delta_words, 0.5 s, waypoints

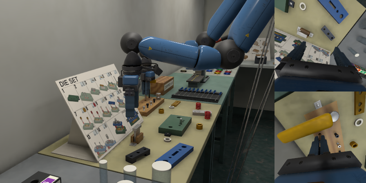R 46 380 1481, 0 100 0, 83 0 -55, 8. L -18 288 896, 0 100 0, -12 0 -99, 94. Base. Camera 450, 0 25 97, 100 0 0

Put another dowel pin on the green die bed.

R right 39 up 32 near 88 tipaway 0 close 8 L right 0 B500500500
